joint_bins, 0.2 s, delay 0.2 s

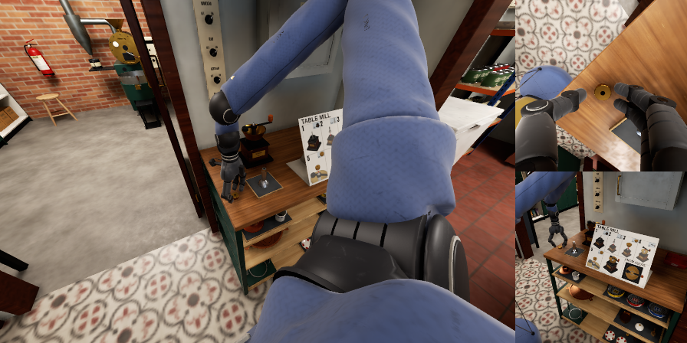R joints -35 134 20 135 -50 8 -135, 535 -364 34, 1 -1 -100, 42 -91 1, 47, tips 0 -36 176, 15 32 178, -15 34 178. Torso joints 601. Base. Head -46 40. Camera 114 -68 576, 53 -55 -65, -72 -70 0

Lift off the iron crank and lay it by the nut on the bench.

145 122 124 121 119 144 157 72 128 128 128 128 128 128 128 128 128 128 128 128 128 128 128
